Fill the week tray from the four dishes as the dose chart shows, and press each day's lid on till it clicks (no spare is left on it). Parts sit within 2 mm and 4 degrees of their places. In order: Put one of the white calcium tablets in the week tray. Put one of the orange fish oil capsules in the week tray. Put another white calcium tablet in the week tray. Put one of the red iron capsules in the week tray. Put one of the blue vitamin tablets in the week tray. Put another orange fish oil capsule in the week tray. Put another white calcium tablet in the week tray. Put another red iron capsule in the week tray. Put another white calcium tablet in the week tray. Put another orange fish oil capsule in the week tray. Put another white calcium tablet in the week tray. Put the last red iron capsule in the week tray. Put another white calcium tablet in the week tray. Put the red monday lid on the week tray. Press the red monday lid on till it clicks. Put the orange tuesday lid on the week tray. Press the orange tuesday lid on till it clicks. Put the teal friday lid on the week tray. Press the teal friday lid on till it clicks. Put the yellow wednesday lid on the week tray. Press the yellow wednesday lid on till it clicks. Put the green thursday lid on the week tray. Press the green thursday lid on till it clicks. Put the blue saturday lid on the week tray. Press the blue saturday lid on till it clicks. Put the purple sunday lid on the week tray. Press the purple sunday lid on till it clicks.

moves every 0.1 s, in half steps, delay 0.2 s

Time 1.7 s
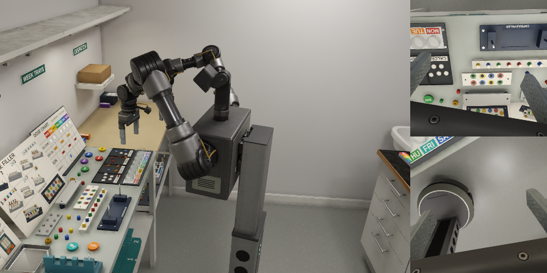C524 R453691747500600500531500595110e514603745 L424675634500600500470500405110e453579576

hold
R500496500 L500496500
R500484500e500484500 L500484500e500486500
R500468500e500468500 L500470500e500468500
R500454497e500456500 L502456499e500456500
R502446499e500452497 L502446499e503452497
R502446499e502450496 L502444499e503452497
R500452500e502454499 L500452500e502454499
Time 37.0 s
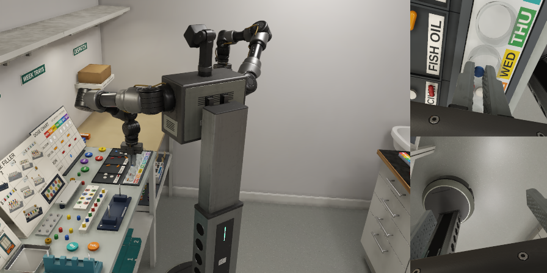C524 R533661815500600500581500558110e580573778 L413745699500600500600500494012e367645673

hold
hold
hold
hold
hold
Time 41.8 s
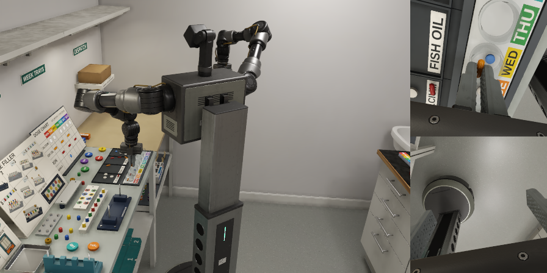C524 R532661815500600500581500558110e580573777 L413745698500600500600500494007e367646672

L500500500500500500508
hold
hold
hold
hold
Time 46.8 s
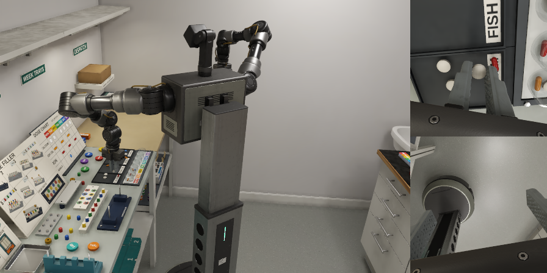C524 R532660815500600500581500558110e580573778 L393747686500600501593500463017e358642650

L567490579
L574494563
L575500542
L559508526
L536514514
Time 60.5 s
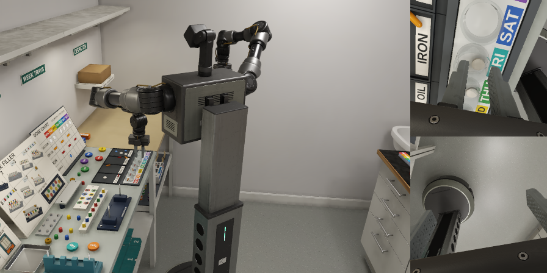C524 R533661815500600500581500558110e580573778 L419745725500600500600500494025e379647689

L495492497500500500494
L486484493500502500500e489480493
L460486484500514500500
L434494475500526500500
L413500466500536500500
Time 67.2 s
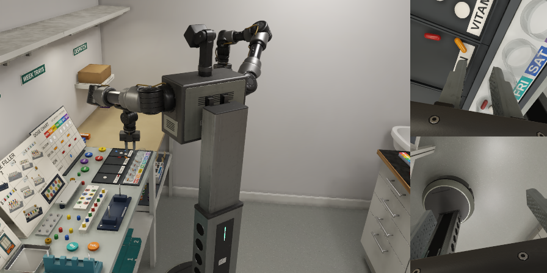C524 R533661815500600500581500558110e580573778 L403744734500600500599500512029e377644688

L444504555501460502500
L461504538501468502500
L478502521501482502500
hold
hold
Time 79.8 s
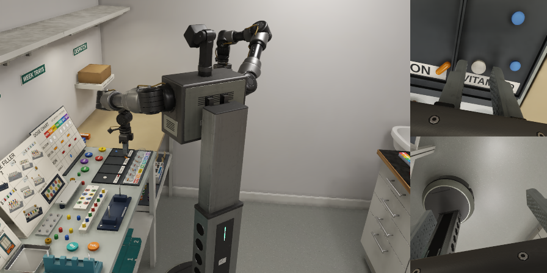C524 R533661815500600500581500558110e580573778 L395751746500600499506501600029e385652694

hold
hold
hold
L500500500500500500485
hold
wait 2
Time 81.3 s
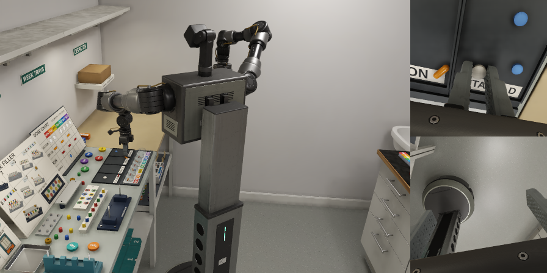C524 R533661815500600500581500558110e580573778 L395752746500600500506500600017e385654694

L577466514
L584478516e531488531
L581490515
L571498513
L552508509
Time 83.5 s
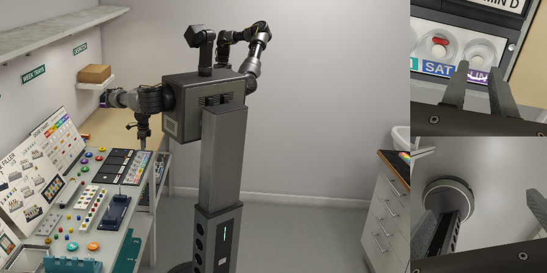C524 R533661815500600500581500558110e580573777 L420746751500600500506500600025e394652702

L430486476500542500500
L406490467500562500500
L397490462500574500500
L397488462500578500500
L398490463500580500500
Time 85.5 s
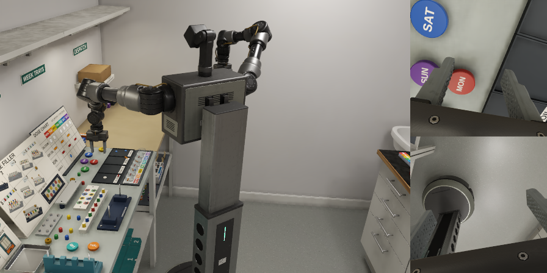C524 R533661815500600500581500558110e580573777 L360743728500600500600500500058e369636679

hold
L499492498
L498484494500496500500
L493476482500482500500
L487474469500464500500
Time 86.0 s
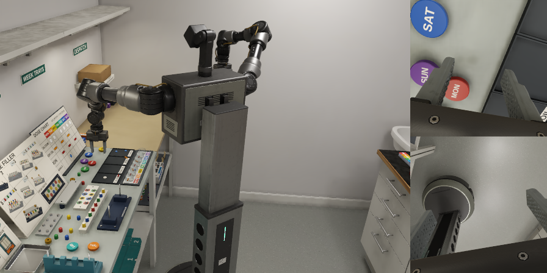C524 R533661815500600500581500558110e580573777 L360743728500600500600500500058e369636679

L480482451500448500500
L478494443500438500500
L479510444500440500500
L484522459500452500500
L492526478500472500500
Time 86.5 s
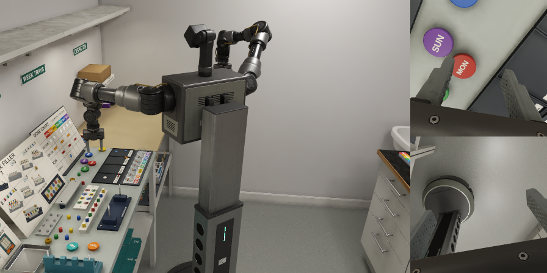C524 R533661815500600500581500558110e580573777 L357738719500600500594500533058e363634669

L496522493
L500512500
hold
hold
hold
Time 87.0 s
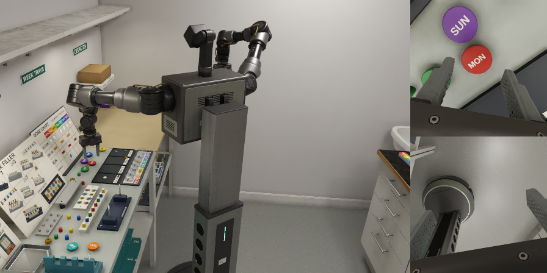C524 R533661815500600500581500558110e580573777 L355743714500600500584500554058e361638664

L499520496500510500500
L498538494500516500500
L500544494500512500500
L499534498500506500500
L499524498
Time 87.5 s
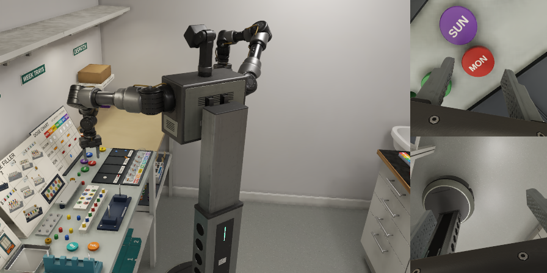C524 R533661815500600500581500558110e580573777 L354747713500600500587500549058e362640664

L500512500
hold
L502502499
hold
L500500500500500500474
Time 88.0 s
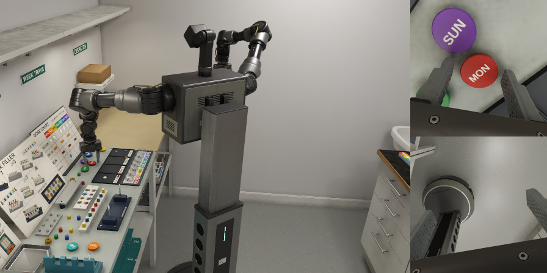C524 R533661815500600500581500558110e580573777 L354752713500600500588500547058e363644666

hold
hold
hold
hold
hold
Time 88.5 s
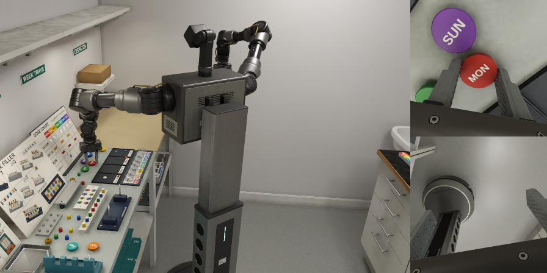C524 R533661815500600500581500558110e580573777 L354752713500600500588500547042e363644666

L500478500
L506452500e490462495
L522428505500504500500
L543420508500510500500
L568428513500514500500
L585446517499518498500
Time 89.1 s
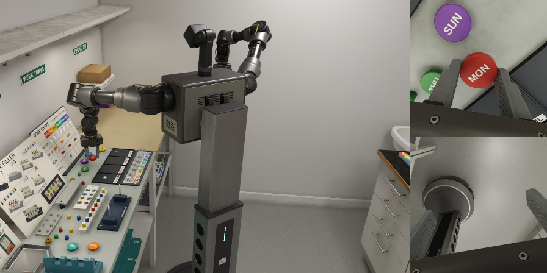C524 R532661815500600500581500558110e580573778 L357742713500600500589500545042e361637664

L594462518499520498500
L596466521499520498500
L599466521500518500500
Re502500499 L598466520500518500500e524474547
L599466518500520500500
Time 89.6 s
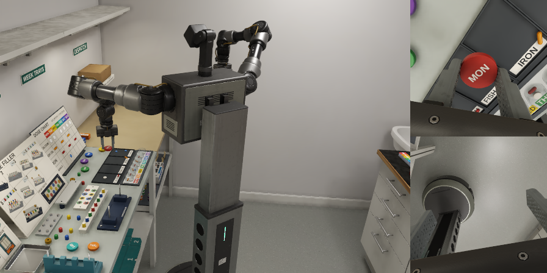C524 R533661815500600500581500558110e580573778 L379730718500600500595500530042e362629668

L596466518499520498500
L582472517499516498500
L564478514499512498500
L538488507500508500500
hold
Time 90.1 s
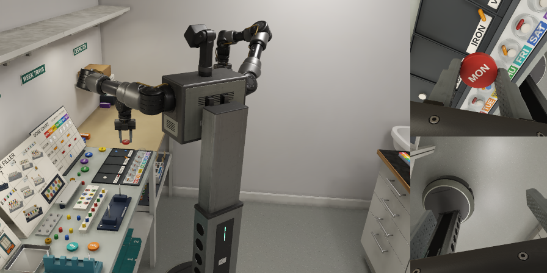C524 R533661815500600500581500558110e580573777 L402722723500600500599500515042e369623680

hold
hold
hold
B500500501
B500500506
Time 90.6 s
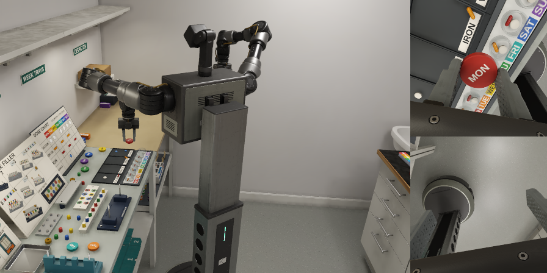C524 R532661815500600500581500558110e580573777 L405721724500600500599500512042e371623683

B501500516
B501500529
R493498498 L495500497 B500500540
B500500551
R495498497 B500500561
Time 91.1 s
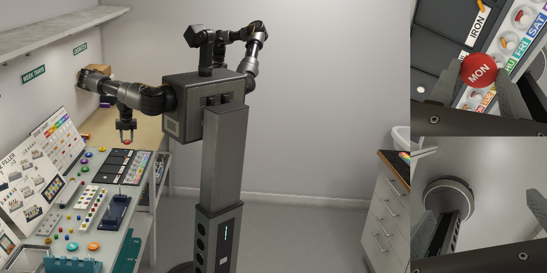C524 R524661816500600500578500562110e575573780 L402720718500600500598500518042e370623677

L499500496 B499500568
R497500500 B499500573
B499500579
B499500581
B499500580
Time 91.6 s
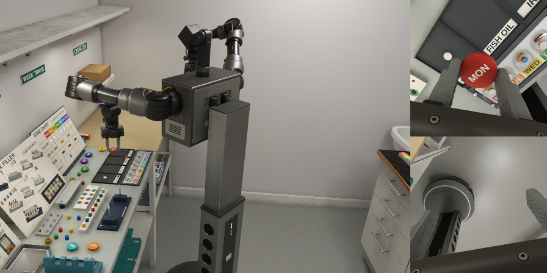C524 R483661814500600500561500579110e544573791 L389720690500600500591500541042e368623645

R500498497 B499500580
B499500576
B499500571
B499500564
B499500554
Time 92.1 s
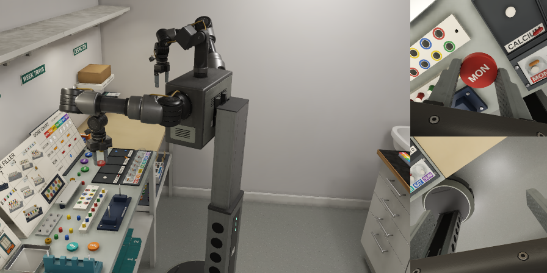C524 R438661799500600500536500593110e502573795 L383721653500600500576500565042e376623603

R503500503 B499501546
L500500503 B499501535
R504500502 B499501523
R505500503 B499501511
L501498504
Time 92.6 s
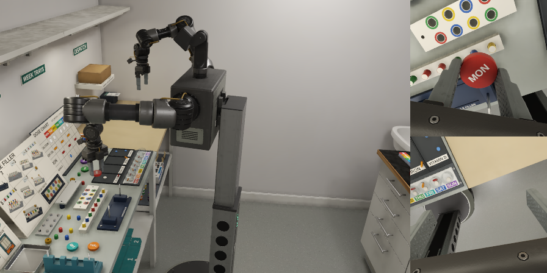C524 R414661785500600500520500598110e476573790 L384721631500600500564500577042e387623579

hold
hold
R500500500
hold
L502500499
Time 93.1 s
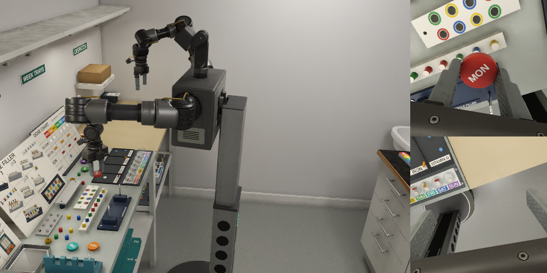C524 R414661784500600500519500598110e474573790 L385720630500600500563500578042e389623577

hold
hold
hold
hold
L518504524500504500500 B500500500
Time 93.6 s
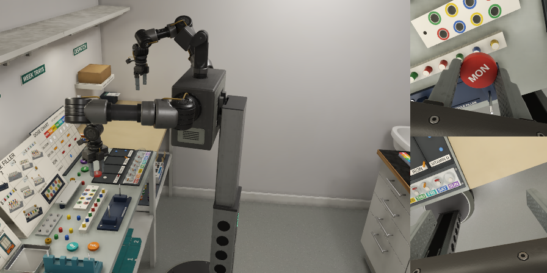C524 R414661784500600500519500598110e474573790 L385720630500600500563500578042e389623577

L535506551500510500500
L551508572500516500500
L554510580500518500500
L557512583500518500500
L557514583500520500500
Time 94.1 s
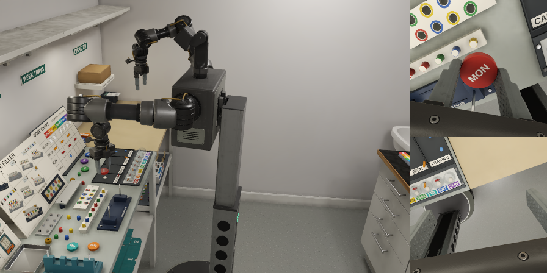C524 R414661784500600500519500598110e474573790 L392722641500600500569500573042e388624585

L555524577500520500500
L551538570500518500500e514532585
L548552566502518499500e519538584
L544558565502518499500e522546576
L539556559501516502500e524546569
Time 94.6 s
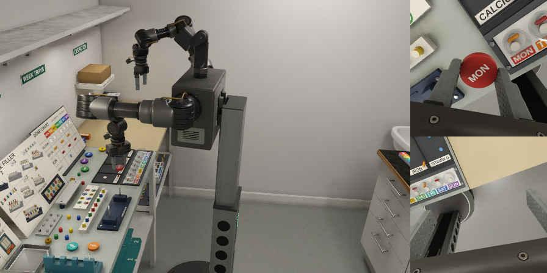C524 R414661784500600500519500598110e474573790 L406728661500600499580500560042e389630608

L533550548501514502500
L522540529
L510528512
L503514503
hold
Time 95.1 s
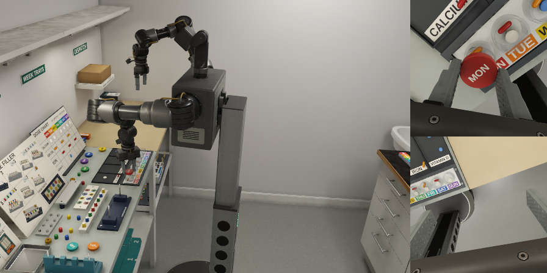C524 R414661784500600500519500598110e474573790 L414741673500600500586500551042e394640624

hold
L502500499
hold
hold
L500502497
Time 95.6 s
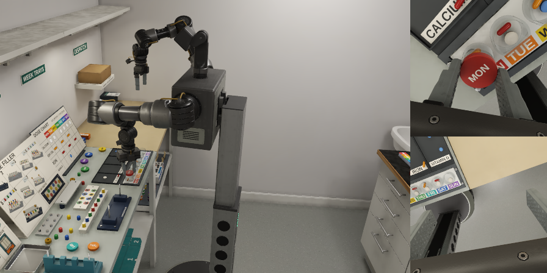C524 R414661784500600500519500598110e474573790 L414742673500600500586500551042e395642624

L499506496
L500510497
L500512500
L500510500
L500508500
hold
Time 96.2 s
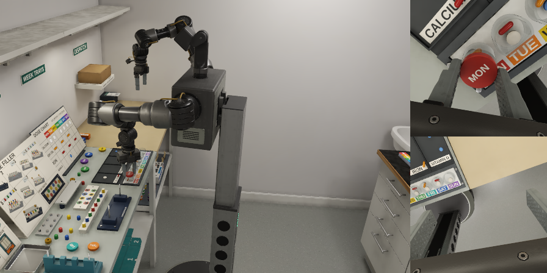C524 R414661784500600500519500598110e474573790 L414744673500600500586500551042e395643624

hold
L500504500500500500511
hold
hold
hold
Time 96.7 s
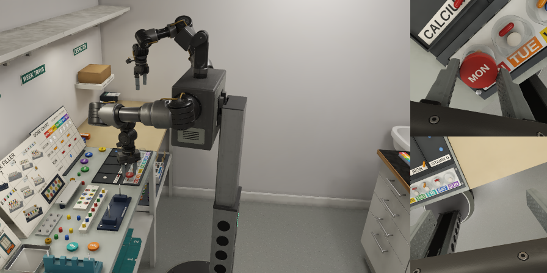C524 R414661784500600500519500598110e474573790 L414745673500600500586500551052e395644624

L502492499
L502480499
L499478498
L499486498
L500496500
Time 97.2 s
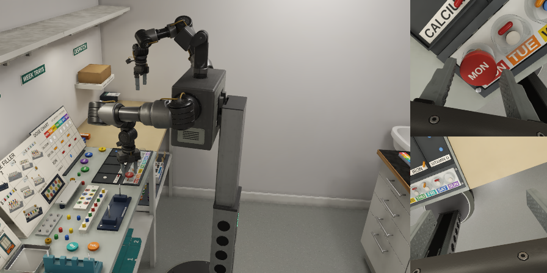C524 R414661784500600500519500598110e474573790 L414743673500600500586500551053e395643624

hold
L500500500500502500469
hold
L502500499500500500500
hold
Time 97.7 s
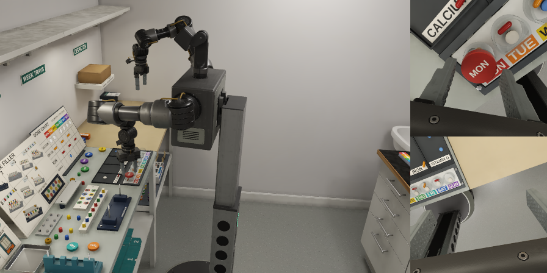C524 R414661784500600500519500598110e474573790 L414742673500600500586500550053e395642624

hold
hold
L500502500
L500508500
L500514500
L500518500
